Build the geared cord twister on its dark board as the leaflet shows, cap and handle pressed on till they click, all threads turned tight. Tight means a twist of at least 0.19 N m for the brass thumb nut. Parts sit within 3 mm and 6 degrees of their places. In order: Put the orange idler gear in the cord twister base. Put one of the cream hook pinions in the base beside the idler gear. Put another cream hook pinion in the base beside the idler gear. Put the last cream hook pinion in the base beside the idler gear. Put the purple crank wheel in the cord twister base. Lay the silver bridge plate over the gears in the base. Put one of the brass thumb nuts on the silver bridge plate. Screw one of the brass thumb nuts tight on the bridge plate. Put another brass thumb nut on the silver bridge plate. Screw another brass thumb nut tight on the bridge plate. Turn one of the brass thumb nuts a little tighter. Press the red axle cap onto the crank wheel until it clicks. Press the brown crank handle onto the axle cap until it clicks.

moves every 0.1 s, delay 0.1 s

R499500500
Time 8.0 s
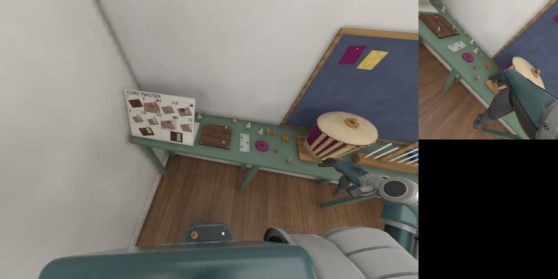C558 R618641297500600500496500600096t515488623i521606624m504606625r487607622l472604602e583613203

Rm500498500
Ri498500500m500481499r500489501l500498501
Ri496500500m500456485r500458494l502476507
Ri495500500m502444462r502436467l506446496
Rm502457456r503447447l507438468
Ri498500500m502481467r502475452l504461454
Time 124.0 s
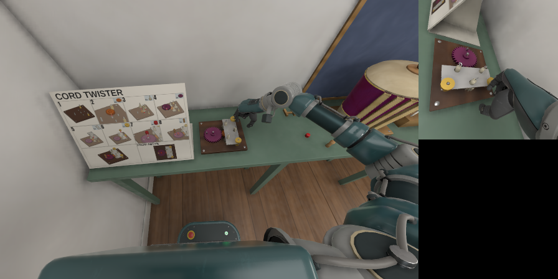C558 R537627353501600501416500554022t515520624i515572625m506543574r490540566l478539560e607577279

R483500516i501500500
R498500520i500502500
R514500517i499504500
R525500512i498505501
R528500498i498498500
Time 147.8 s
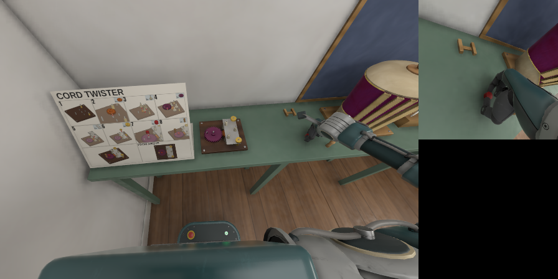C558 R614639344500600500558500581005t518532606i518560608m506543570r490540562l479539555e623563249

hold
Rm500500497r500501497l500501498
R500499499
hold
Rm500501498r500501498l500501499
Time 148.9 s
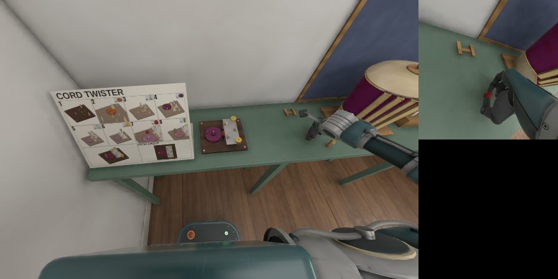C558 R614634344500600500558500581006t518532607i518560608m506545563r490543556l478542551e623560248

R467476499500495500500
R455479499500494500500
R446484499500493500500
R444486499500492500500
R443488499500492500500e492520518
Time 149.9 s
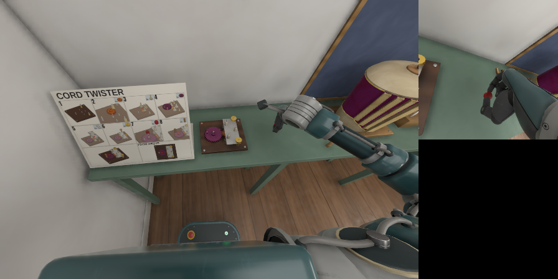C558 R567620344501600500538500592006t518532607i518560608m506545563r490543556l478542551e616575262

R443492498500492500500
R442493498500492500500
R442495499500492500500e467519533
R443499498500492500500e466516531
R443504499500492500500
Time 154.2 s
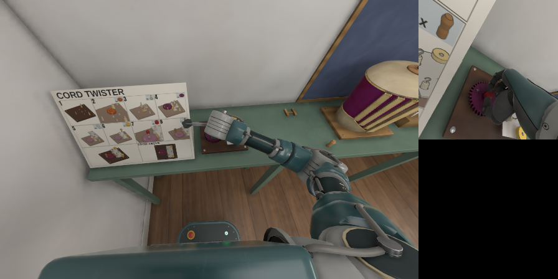C558 R507632345500600502508498600005t517533606i520560608m506545563r490543556l478542551e581600289

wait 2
R499497499t501506497i500493496
Rt500499500i500499500
Ri500501500
Rt500498500i500502500
R500499499t500498499i500502499
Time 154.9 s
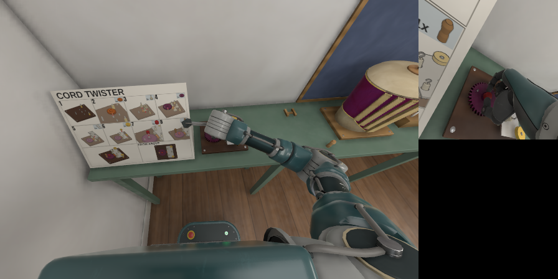C558 R507631345500600502508498600006t517532607i520561609m506545563r490543556l478542551e581600289

Rt500497500i500503499
Rt500494501i499507499m500499504r500499504l500499503
Rt500496500i498506499m500498507
Rm500498508r500498507l501498506
R499501499i498501500m500500506l500499503
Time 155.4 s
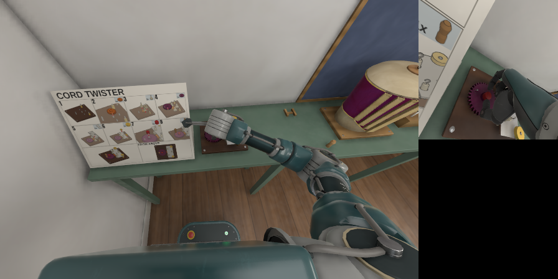C558 R507631345500600502508498600014t517526607i519567608m506544567r490542559l478541553e581600289

Rm500501504r499500503l500500503
R499500499m500501503r500500502l500500502
Rr500500502
Rr500499503
R499495499l501500501
R500487499
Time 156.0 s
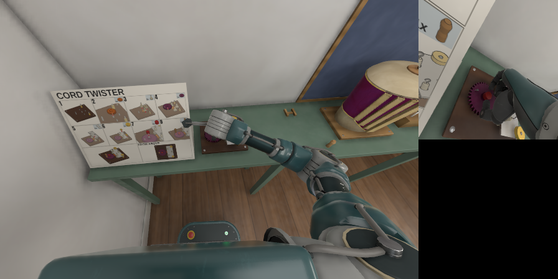C558 R507631345500600502508498600015t517526606i517568608m506544574r490541565l478540558e581600289

R504478498500501500500
R513474496500503499500l500499501
R526474494500506498500e517486499
R539477492499509498500e526484493
R549482492499511498500e532484486
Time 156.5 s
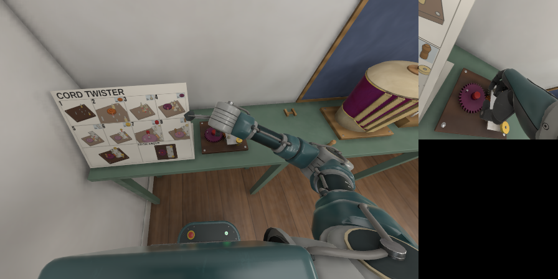C558 R515620343502600502514498599015t517526606i517568608m506544574r490540566l478539559e587595289

R554489492499512498500
R556494493499512497500
R556499494499512497500
R557502494499512497500
R557504493499512498500e534477467
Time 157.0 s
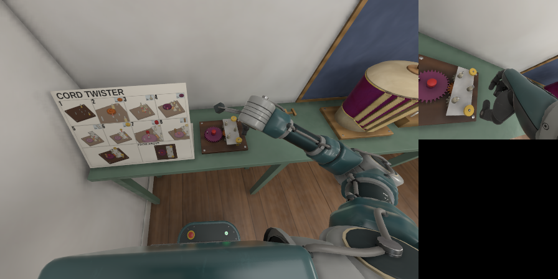C558 R540616340505600500533499594015t517526606i517568608m506544574r490540566l478539559e601589279

R557504493499512498500e532473467
R556503494498511498500
R556503494498511498500
R557504494499512498500
R557504494499512497500
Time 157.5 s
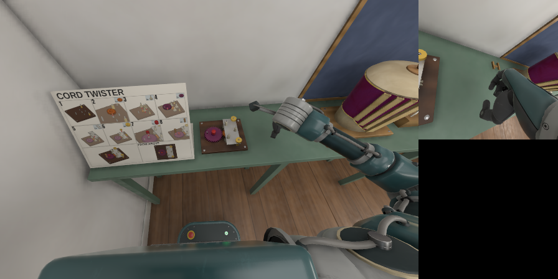C558 R573618337508600495553500585015t517526606i517568608m506544574r490540566l478539559e618573259

R557503494498512497500
R556504494498512498500
R557503494499512498500
R557503494499511498500
R557503494498511498500
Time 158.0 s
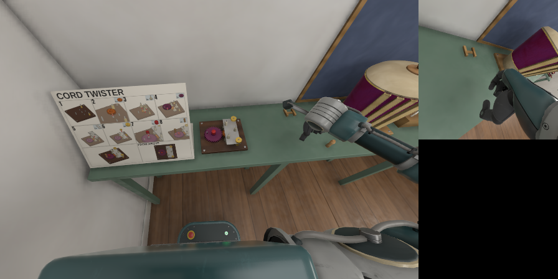C558 R600620334510599491569500573015t517526606i517568608m506544574r490540566l478539559e623561250

R554503494498511498500
R549503495499510498500
R540502495499508499500
R529501496499506499500
R517500497500504499500
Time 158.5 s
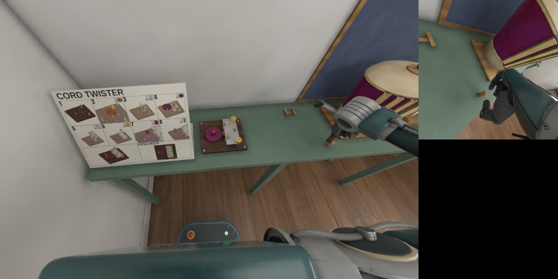C558 R627622331509599486581500559015t517526606i517568608m506544574r490540566l478539559e625552245

R506500499
hold
hold
hold
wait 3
R499498499
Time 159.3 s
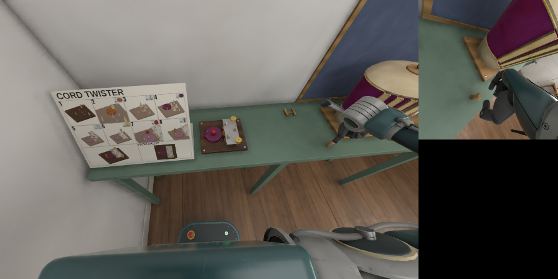C558 R631622331510599486583500556015t517526606i517568608m506544574r490540566l478539559e625551245

hold
hold
hold
R499505499
R498512499499500500500
R498518498
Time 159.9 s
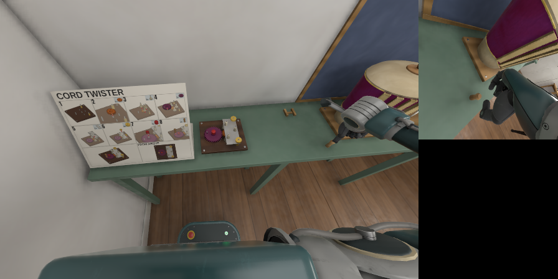C558 R632622331510599486583500556015t517526606i517568608m506544574r490540566l478539559e625551245

R499520498
R499518498
R499514499
R499507499
hold
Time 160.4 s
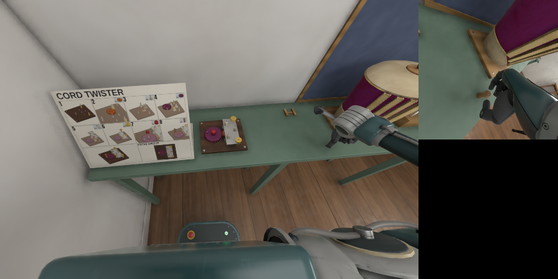C558 R631632330510598485583501556015t517526606i517568608m506544574r490540566l478539559e624556246

hold
Rt500503500i500497500
Rt501505500i501495500
Ri501495500
Ri501495500
Ri500495500
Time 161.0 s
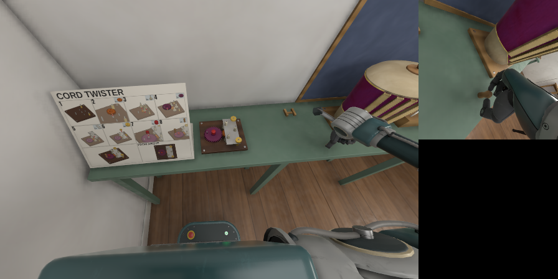C558 R631633330510598485583500556009t517530606i518564608m506544574r490540566l478539559e624557247

Rt500501500i500495500
Ri500499500
Rt500501499i500498498r500500499
Rt500503498i501496497m500500497r500500497l501501498
Rt500504498i501494497
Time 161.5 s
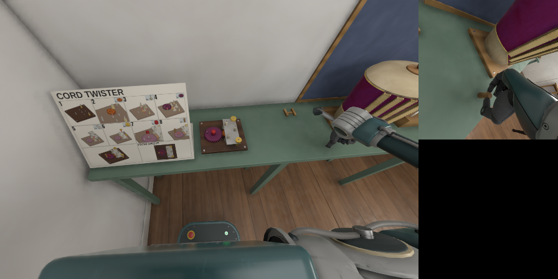C558 R631632330510598485583500556006t518531606i518560608m507544574r490540566l478539559e624557247

Rt500504498i501495498m500500497r500500497l501501497
Rt500505498i501493498m500500497r500500497
Rm500500497r500500497l500500498
Rm500500497r500500497l500500498
Rt500505497m500500497r500500497l500500498
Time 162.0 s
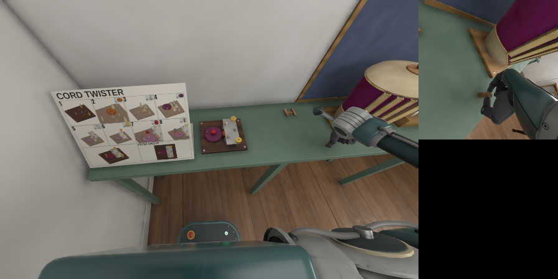C558 R631632330510598485583500556005t518532606i518560608m507544569r490540561l479540556e624557247

R499498499
R499491499i501493496m500500497r500501497l500501498
R498482500
R491475501500498500500m500500497l500501498
R481473502500495500500
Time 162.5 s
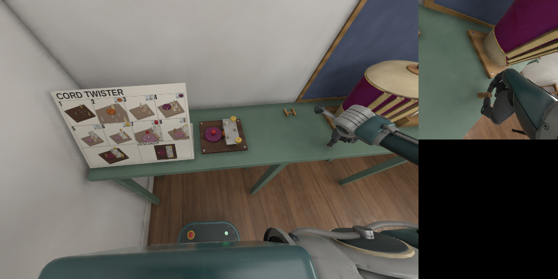C558 R631629330510598485583500556005t518532606i518560608m507544565r490541558l478541553e624555246

R466476503500492500500m500501498r500501499l500501498
R454481504501489501500
R446485505501487502500
R444488505500487502500r500501499
R443490506500487502500e495521515
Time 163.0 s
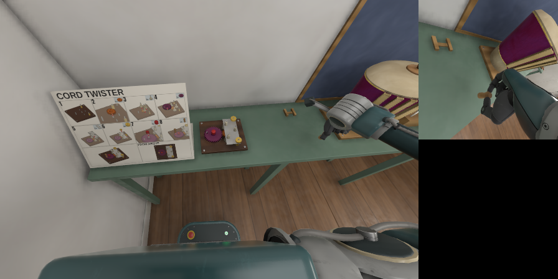C558 R613618333511599487573501568005t518532606i518560608m507545563r490542557l478542551e624555247

R443492506500486502500e493522518
R443493505500486501500e491524521
R442494504499487501500
R442494504499487502500
R442494505500486502500
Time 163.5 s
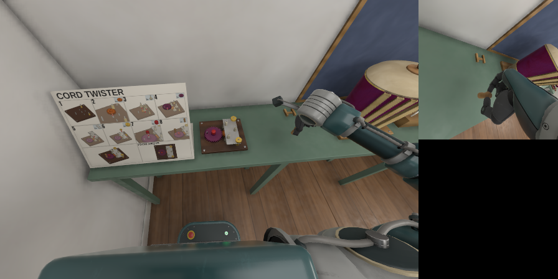C558 R584614336511599489555503584005t518532606i518560608m507545563r490542556l478542550e620568258

R443495505500486501500
R443495504499487501500
R443494505499487502500
R442495505499486502500
R442496505500486501500e469514533
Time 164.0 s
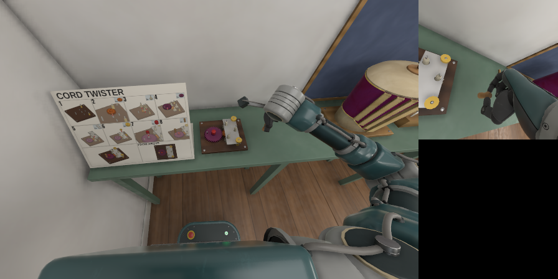C558 R555612339511599491533505594005t518532606i518560608m507545563r490542556l478542550e608582274

R442497505500487501500
R443500506499487501500
R443503507499487501500
R443507507499488500500
R444510505498488498500
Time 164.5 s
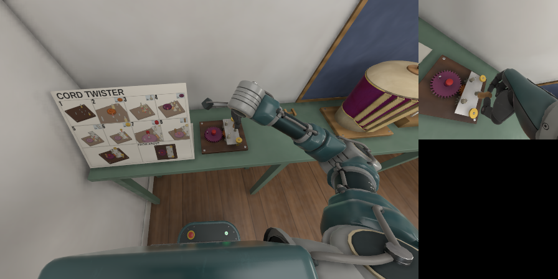C558 R526612343512599492509507599005t518532606i518560608m507545563r490542556l478542550e590589291

R449513503498490497500
R457515500498491497500e468504515
R470515499498494498500e479502509
R482513499499496498500
R491508499
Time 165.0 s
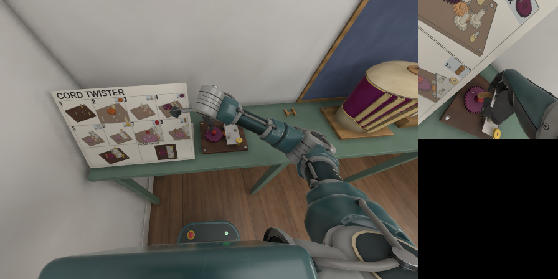C558 R502619345518598490492512599005t518532606i518560608m507545563r490542556l478542550e571593301

hold
hold
hold
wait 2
R500502499
R500504500500500501500
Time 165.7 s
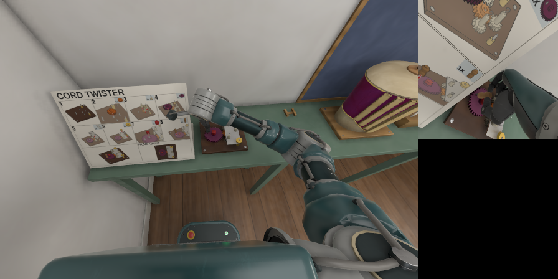C558 R501621345519598490491511599005t518532606i518560608m507545563r490542556l478542550e570593301

R500505501
R499504501
R499505500
R499505499
R499504499
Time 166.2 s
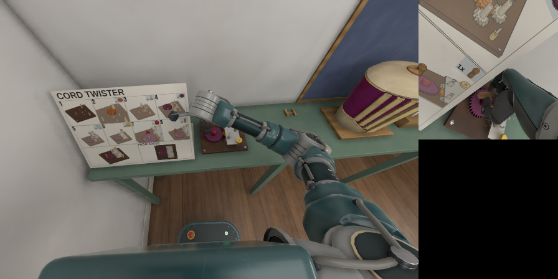C558 R501623346518598490491511599005t518532606i518560608m507545563r490542556l478542550e570594300

R499504499
R499504499
R499505499
R499504499
R499503499
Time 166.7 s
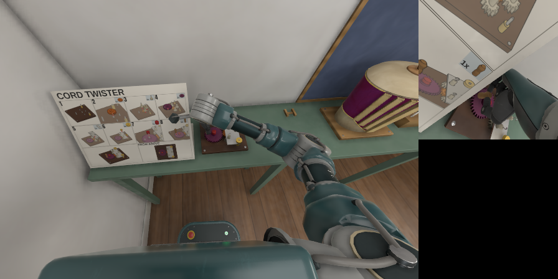C558 R501626346518598490491512599005t518532606i518560608m507545563r490542556l478542550e571595299

hold
hold
hold
R499501499t501507497i502491496
R499502499t501511494i503488493l501500501
R499503499i503487493
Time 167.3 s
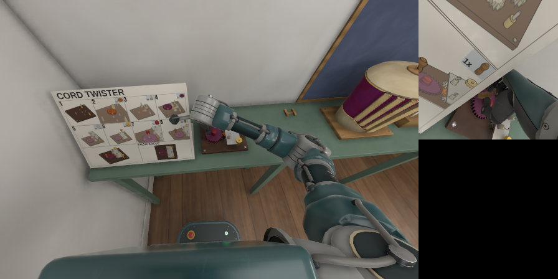C558 R501627346518598490491511599005t518532607i518560608m507545563r490542556l478542550e571596299

R499504499t501513494i502486493
R499506498r499501500
R499507498
R499507498
R500507498
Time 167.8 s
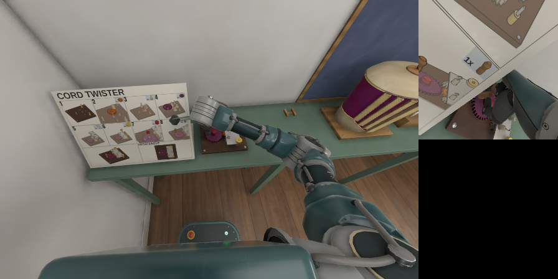C558 R501628346518598491491511599004t515533606i523559608m507545563r490543556l478542551e571596299

R500507498t505511495i498486492
hold
hold
R500506498500500500500
hold
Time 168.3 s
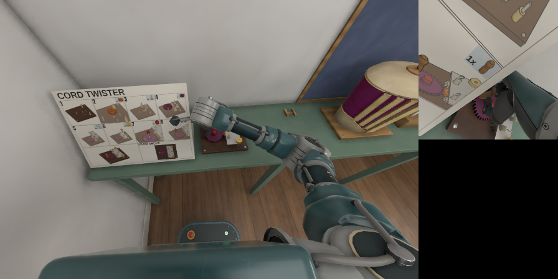C558 R501628346517598491491511599004t515534605i520560609m507545563r490543556l478542551e571596299

hold
R500503499
R500500498
R500498498
R500496498
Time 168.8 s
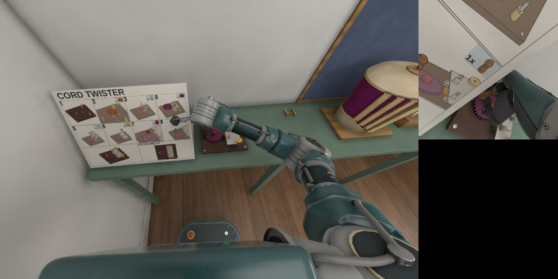C558 R501628346517598491491511599004t516533606i519560609m507545563r490543556l478542551e571596298

hold
hold
hold
R499499498500497500500t504509496i501487492
R499500497500494500500t504508497i501488493
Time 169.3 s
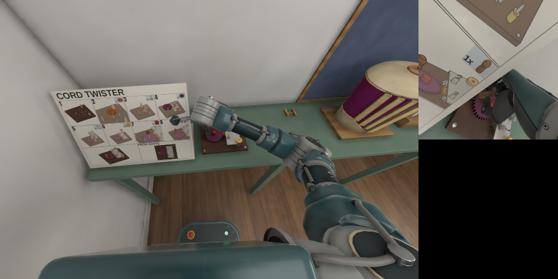C558 R501628345517598491491511599004t517533606i519560609m507545563r490543556l478542551e571596298

R499500496500491500500t504507497i502489493
R499500496500489499500i502490494
R499500496500488499500t502506498
R499500496500489500500
R499500497500492500500
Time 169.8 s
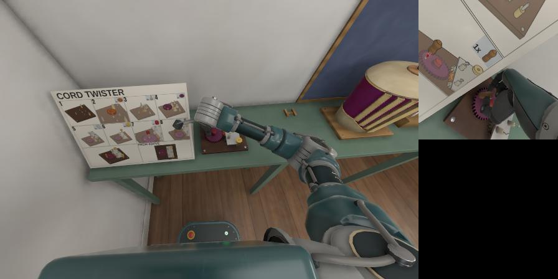C558 R501628345519598493475511596005t520533606i518560609m507545563r490543556l478542551e574595297

R499500498500494500500t501505498
R499500498i502491495
hold
Rt500505499
hold
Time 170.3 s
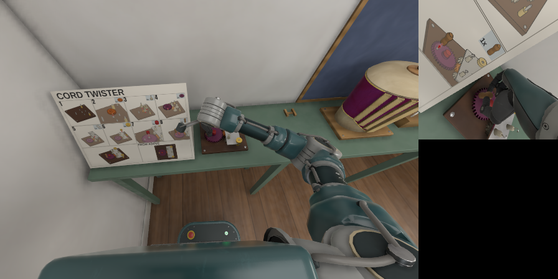C558 R501628344519598495466512593005t520533606i518560609m507545563r490543556l478542551e576594297

Rt500503499i501494496
Rt500501500i500498499
Rt501500500i500501500
Rt501499500i500501500
Rt501497500i500502500
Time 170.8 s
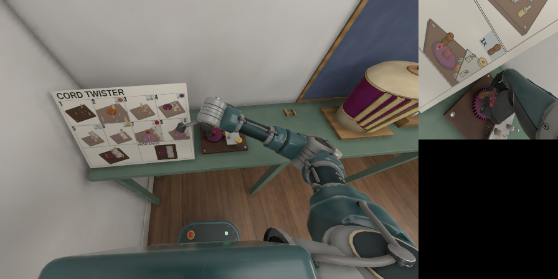C558 R501628344519598495466512593006t519532606i518561609m507545563r490543556l478542551e576594297

Rt500496500i500502499
Rt499493501i499507499m500499502r500499501l500499501
Rt498495500m500499506r500500503l500500503
Rt498498500m500498507r500498505l501498505
Ri500501499m500499507r500499503l500499503
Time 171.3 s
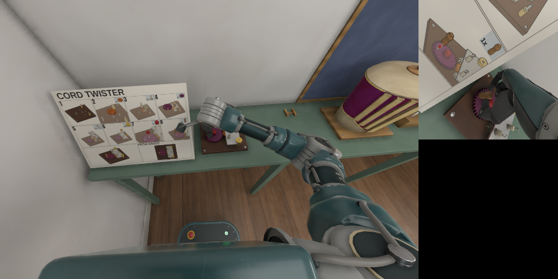C558 R501628344519598495467512594015t519526607i517567609m507544565r490542557l478541552e576594297

Rt499501500m500500506r501497504l501497504
Rt499500500r500498504
Rl501499503
Rr500500502
Rr500501502
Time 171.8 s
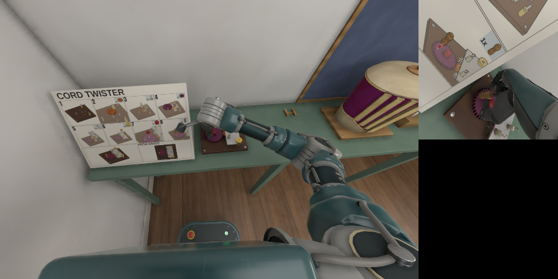C558 R501628344519598495467512594015t517526607i517568608m507544574r490540565l479539559e576594297

R499498499m500500501l500500501
R499492499
R500484499t499497500i499503500
R504476498t499492500i499508500
R511471497t498488505i498513505e511486504
R523470495t498487508i498513509e522483499
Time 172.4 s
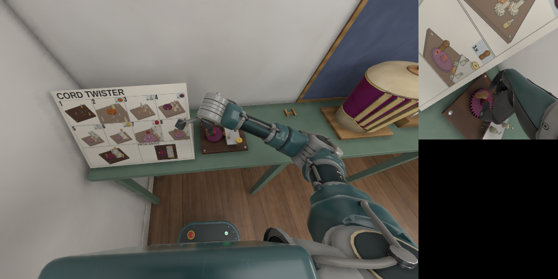C558 R502621344519598495467511594022t517521607i517573608m507544574r490540566l479539559e578591299

R533471492
R539472489
R540472488t499498502
R536476489t500499501
R530480491
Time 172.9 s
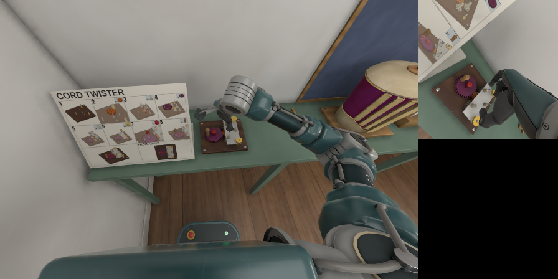C558 R518607340519598495467511594039t515510615i515584617m507544574r490540566l479539559e591584294

R522485493
R515489495
R507495497
hold
hold
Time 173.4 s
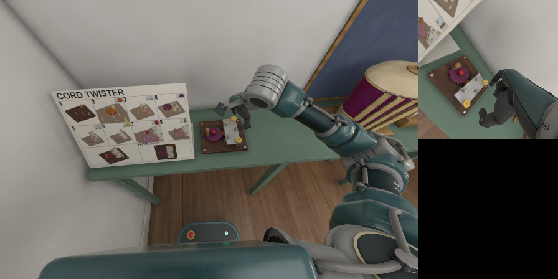C558 R529600337519598495467511594040t515509615i515584617m507544574r490540566l479539559e600579288

hold
R499499499
R499499499501500500500
hold
hold
hold
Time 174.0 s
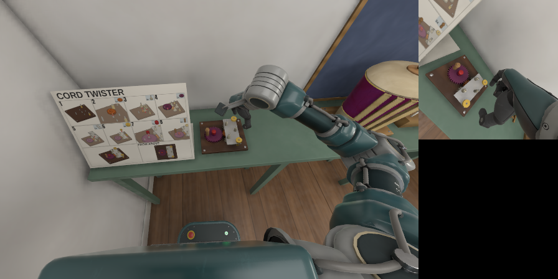C558 R529600337519598496467511594040t515509615i515584617m507544574r490540566l479539559e600579288

hold
hold
hold
hold
hold
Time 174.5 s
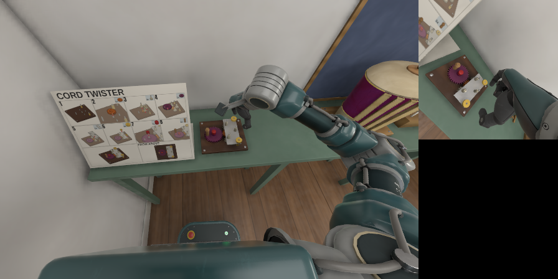C558 R529600337519598495467511594040t515509615i515584617m507544574r490540566l479539559e600579288

hold
hold
hold
hold
hold
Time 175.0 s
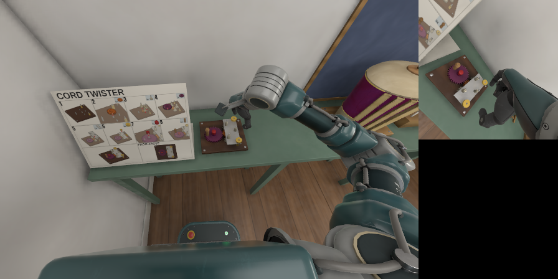C558 R529600337519598495467511594040t515509615i515584617m507544574r490540566l479539559e600579288

done
